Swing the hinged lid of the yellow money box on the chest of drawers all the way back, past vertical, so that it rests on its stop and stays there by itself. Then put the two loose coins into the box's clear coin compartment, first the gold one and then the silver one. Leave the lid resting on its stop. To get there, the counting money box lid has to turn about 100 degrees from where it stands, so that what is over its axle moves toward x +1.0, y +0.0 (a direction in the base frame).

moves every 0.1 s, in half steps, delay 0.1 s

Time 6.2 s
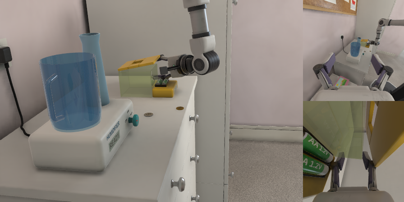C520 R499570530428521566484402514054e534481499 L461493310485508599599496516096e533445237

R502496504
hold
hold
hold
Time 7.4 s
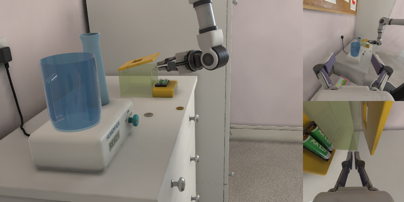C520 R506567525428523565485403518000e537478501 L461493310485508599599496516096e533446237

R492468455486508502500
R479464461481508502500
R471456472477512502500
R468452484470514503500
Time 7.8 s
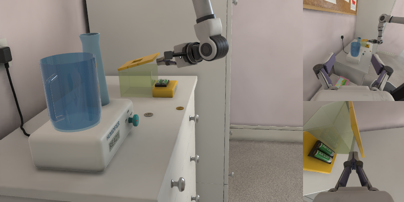C520 R504560516432530566487405530000e532469496 L461493310485508599599496516096e533445237

R466450489467516505500
R469454495465516505500
R471458496464518504500
R471460496462518504500
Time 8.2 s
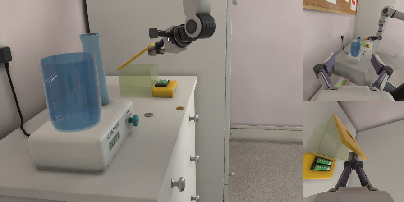C520 R497551514438544565495415552000e533452493 L461493310485508599599496516096e533446237

R470464497462518504500
R467468500464516504500
R465470501464516504500
R466474503464516504500
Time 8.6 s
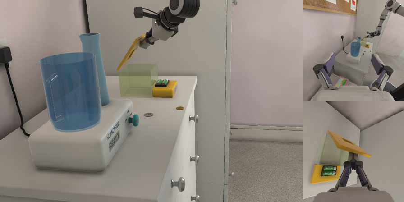C520 R490544513445558559505431572000e537437490 L461493310485508599599496516096e533446237

R464476504462518504500
R462478504462518504500
R463480506464516504500
R463482506464516504500
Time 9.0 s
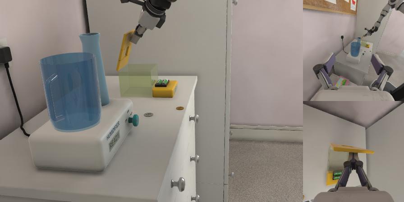C520 R482539514450571549517453586000e541429489 L461493310485508598599496516096e533446237

R466484507464516504500
R466486507467516505500
R468492508471514505500
R473496508477510502500
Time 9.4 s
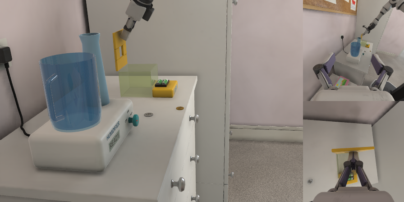C520 R474537515453581536528475593000e543427490 L461493310485508598599496516096e533446237

R479500508483508501500
R485500505488506503500
R492500502
R500500500496500502500
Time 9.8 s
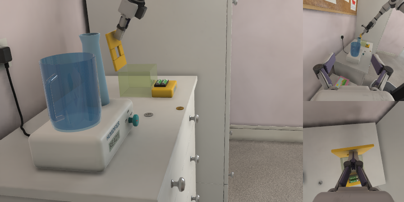C520 R469537516454584529534486593000e542428490 L461493310485508598599496516096e533446237

R503500501
R504500503500500500500
hold
hold
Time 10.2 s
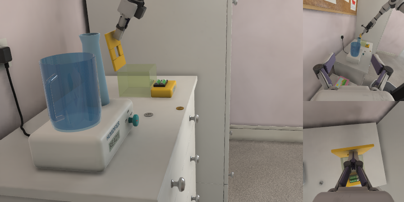C520 R469537516454584529533487593000e542429490 L461493310485508598599496516096e533446236

hold
hold
hold
hold
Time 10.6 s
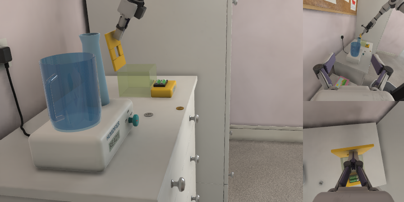C520 R469537516454584529533486593000e542429490 L461493310485508598599496516096e533446236

hold
hold
hold
hold
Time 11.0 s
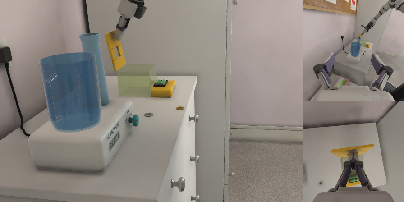C520 R469537516454584529533486593000e542429490 L461493310485508598599496516096e533446236

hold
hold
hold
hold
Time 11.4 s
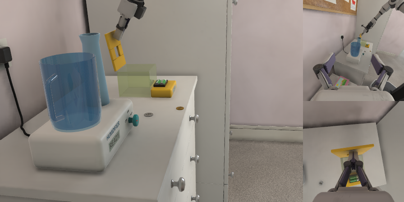C520 R469537516454584529533486593000e542429490 L461493310485508598599496516096e533446236

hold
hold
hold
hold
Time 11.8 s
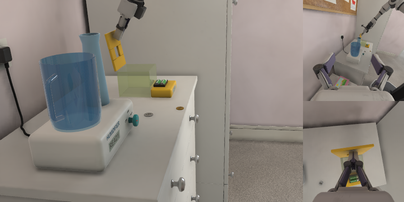C520 R469537516454584529533486593000e542429490 L461493310485508598599496516096e533446236

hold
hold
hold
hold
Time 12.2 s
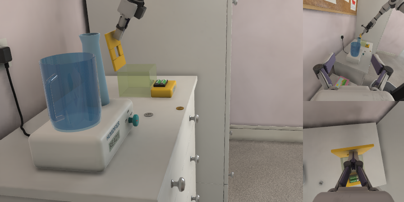C520 R469537516454584529533486593000e542429490 L461493310485508598599496516096e533446236

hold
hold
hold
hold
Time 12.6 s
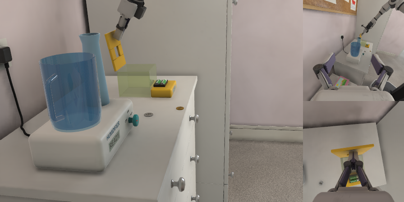C520 R469537516454584529533486593000e542429490 L461493310485508598599496516096e533446236

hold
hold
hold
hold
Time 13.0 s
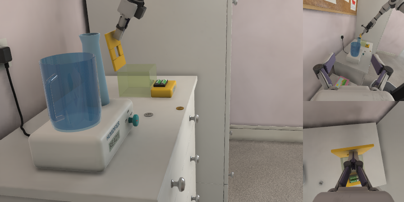C520 R469537516454584529533486593000e542429490 L461493310485508598599496516096e533446236

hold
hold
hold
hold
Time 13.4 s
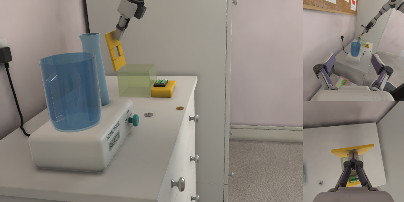C520 R469537516454584529533486593000e542429490 L461493310485508598599496516096e533446236

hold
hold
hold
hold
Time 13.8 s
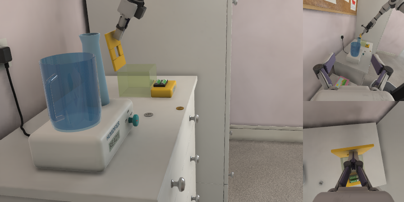C520 R469537516454584529533486593000e542429490 L461493310485508598599496516096e533446236

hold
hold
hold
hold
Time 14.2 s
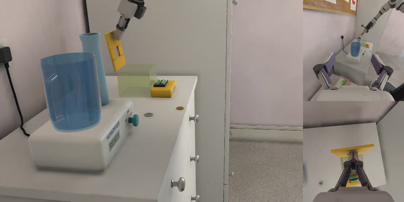C520 R469537516454584529533486593000e542429490 L461493310485508598599496516096e533446236

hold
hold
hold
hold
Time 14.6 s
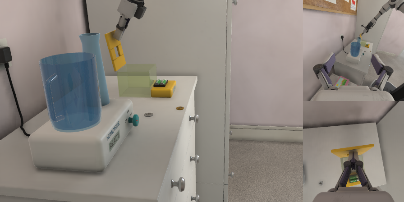C520 R469537516454584529533486593000e542429490 L461493310485508598599496516096e533446236

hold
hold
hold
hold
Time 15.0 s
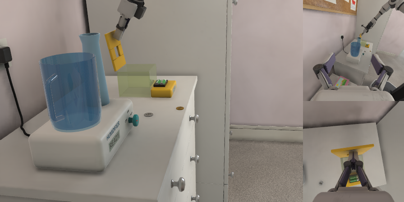C520 R469537516454584529533486593000e542429490 L461493310485508598599496516096e533446236

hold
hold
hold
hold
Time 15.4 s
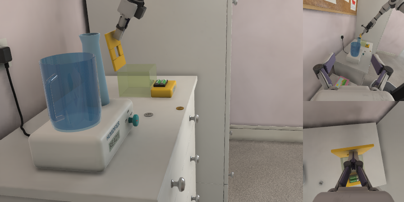C520 R469537516454584529533486593000e542429490 L461493310485508598599496516096e533446236

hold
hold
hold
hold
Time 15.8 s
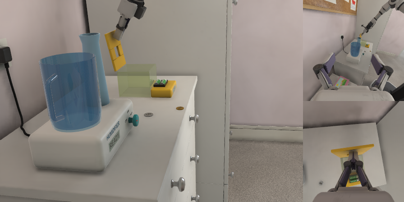C520 R469537516454584529533486593000e542429490 L461493310485508598599496516096e533446236

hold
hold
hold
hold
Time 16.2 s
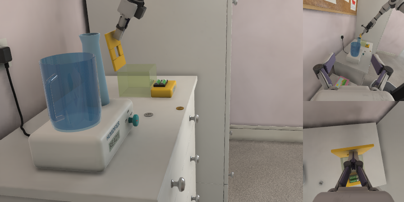C520 R469537516454584529533486593000e542429490 L461493310485508598599496516096e533446236

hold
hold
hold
R518500496500500500510
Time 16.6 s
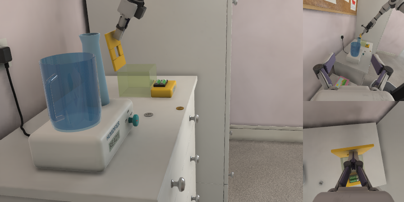C520 R469537516454584529533486593000e542429490 L461493310485508598599496516096e533446236

R536504492500500500511
R559508484
R574516474497500499505
R577526453491498495500
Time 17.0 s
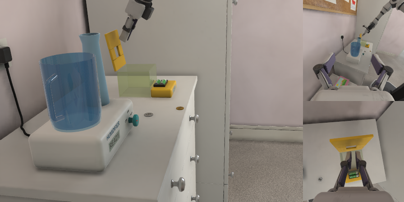C520 R477538514454584529533486593014e546427493 L461493310485508599599496516096e533446236

R574538432488498493505
R571544420485498492500
R570546419484498490505
R568544419484496490500
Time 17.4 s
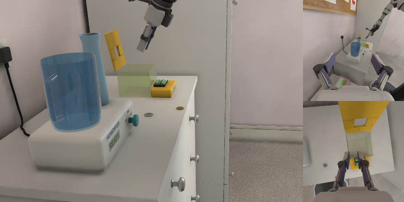C520 R492545500457588521532493595025e549426495 L461493310485508599599496516096e533445237

R570544419484496490505
R573544419486494489500
R572544422486494489505
R569548421488492488500
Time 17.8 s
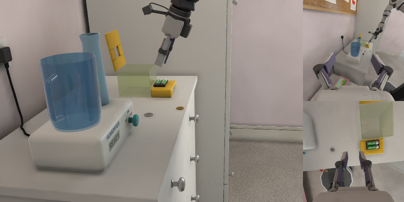C520 R506554484463592511528500596035e545428492 L461493310485508598599496516096e533445237

R564552426490490487500
R545562441495488489500
R524566462500488491500
R508558483504490494500
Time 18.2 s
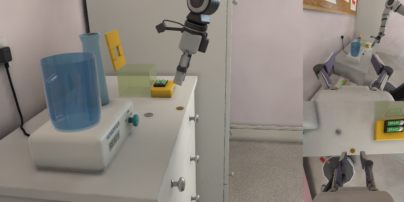C520 R516565470470595505522502598037e534435485 L461493310485508598599496516096e533445237

R500540496503494496503
R500520500
hold
hold
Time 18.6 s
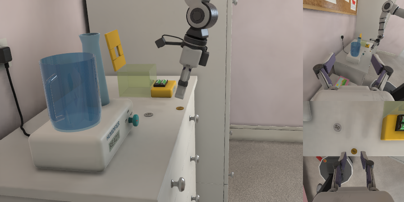C520 R516573469472596505519500598041e526444479 L461493310485508598599496516096e533445237

hold
hold
hold
hold
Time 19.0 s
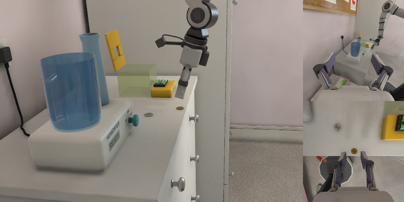C520 R516573469472596505519500598040e526443479 L461493310485508599599496516096e533445237

hold
hold
hold
hold
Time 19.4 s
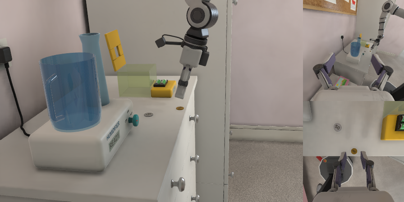C520 R516573469472596505519500598041e526443479 L461493310485508598599496516096e533445237

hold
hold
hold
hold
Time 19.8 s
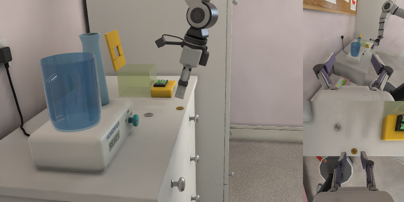C520 R516573469472596505519500598041e526443479 L461493310485508598599496516096e533445237

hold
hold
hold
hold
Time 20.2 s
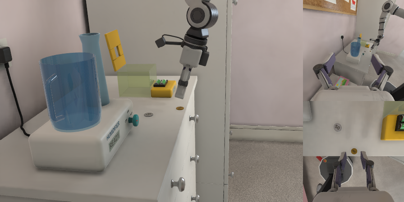C520 R516573469472596505519500598041e526443479 L461493310485508598599496516096e533445237

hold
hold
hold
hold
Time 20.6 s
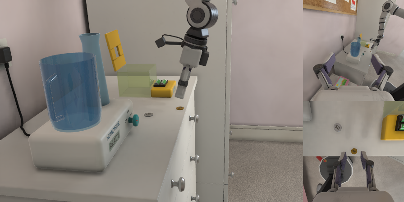C520 R516573469472596505519500598041e526443479 L461493310485508598599496516096e533445237

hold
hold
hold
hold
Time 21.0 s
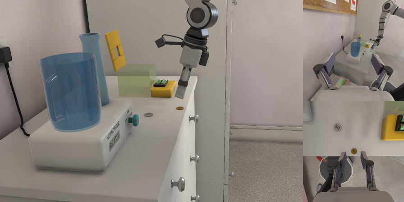C520 R516573469472596505519500598041e526443479 L461493310485508598599496516096e533445237

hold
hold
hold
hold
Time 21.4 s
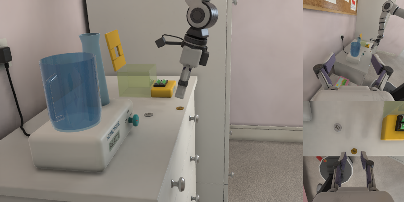C520 R516573469472596505519500598041e526443479 L461493310485508598599496516096e533445237

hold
R497512504
R492526506
R490540507
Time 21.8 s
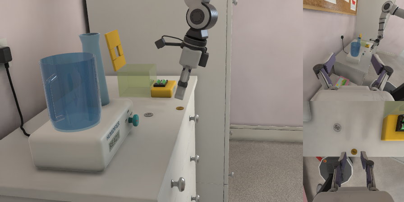C520 R516574469472596505518500598040e526444479 L461493310485508598599496516096e533445237

R490544507
R495540504500498500500
R499528503
R503514501500500500500
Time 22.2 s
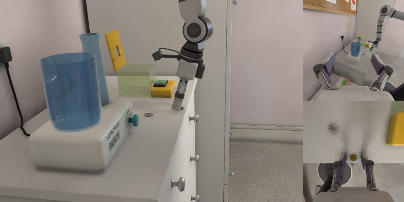C520 R514583470472596505518500598041e523452477 L461493310485508598599496516096e533445237

R503508501500500500490
R504508503499500498490
R504508503499500498490
R502510504500500500495
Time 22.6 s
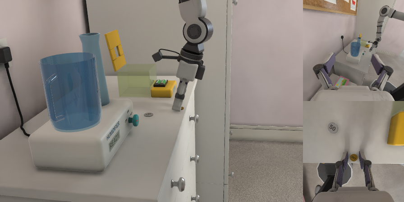C520 R514583470472596505518500598030e522453477 L461493309485508599599496516096e533445237

hold
hold
R502510504500500500490
R502510504500500500490
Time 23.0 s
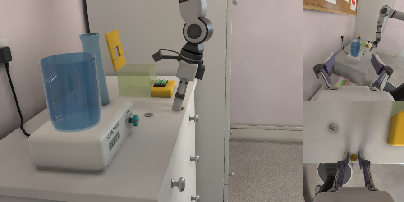C520 R514583470472596505518500598025e522453477 L461493310485508599599496516096e532445237

hold
hold
hold
hold
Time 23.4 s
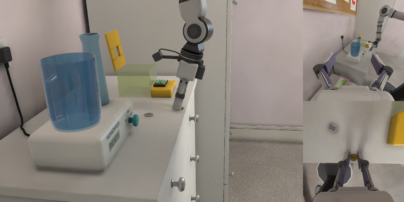C520 R514583470472596505518500598021e522453477 L461493309485508599599496516096e533445237

hold
hold
hold
hold
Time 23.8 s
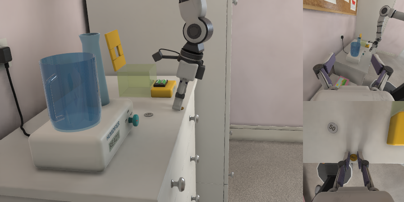C520 R514583470472596505518500598021e522453477 L461493309485508599599496516096e533445237

hold
hold
hold
hold
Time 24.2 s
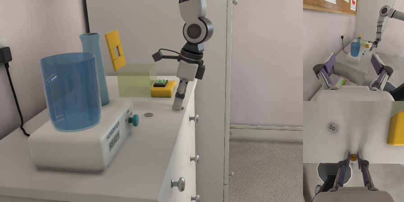C520 R514583470472596505518500598021e522453477 L461493309485508599599496516096e533445237

hold
hold
hold
hold
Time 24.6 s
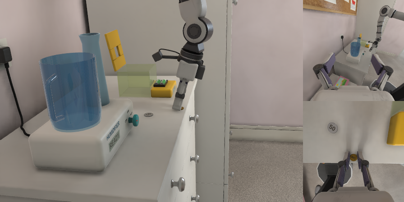C520 R514583470472596505518500598021e522453477 L461493309485508599599496516096e533445237

hold
R502494504
R502476504502500499500
R501452506509496496500
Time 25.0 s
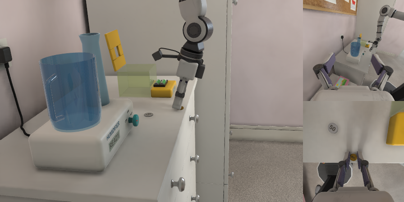C520 R514581470472596505518500598017e523452478 L461493310485508598599496516096e533445237

R499432507516494492500
R500448504513494494500
hold
R501500502502500499500
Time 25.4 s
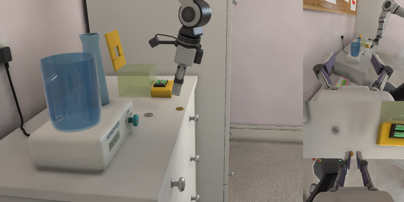C520 R513571471476596512514492599017e525441474 L461493309485508599599496516096e533446237

R502502504
hold
hold
hold
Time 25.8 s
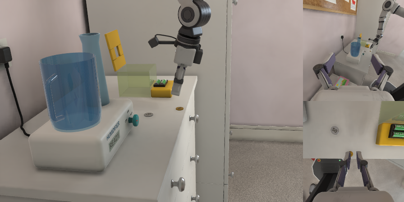C520 R513572471476596512514491599017e524441473 L461493310485508598599496516096e533445237

hold
hold
hold
hold
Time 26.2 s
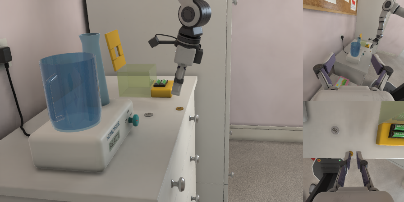C520 R513571471476596512514491599017e524441473 L461493310485508598599496516096e533445237

hold
hold
hold
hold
